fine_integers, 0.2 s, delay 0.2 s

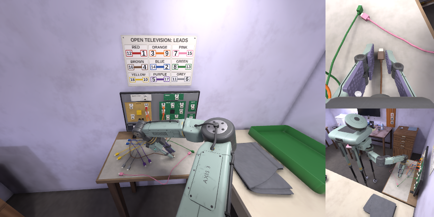R 704 -77 32, 0 -66 -75, -95 24 -20, 22. Base. Head -3 27. Camera 248 -5 566, 89 -5 -45, -5 -100 0
70364,-7700,3212,15273,-21110,7882,2208,0,0,0,-540,4705

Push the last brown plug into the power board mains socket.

70276,-7781,2450,15171,-21183,7896,2209,-2,1,0,-535,4705
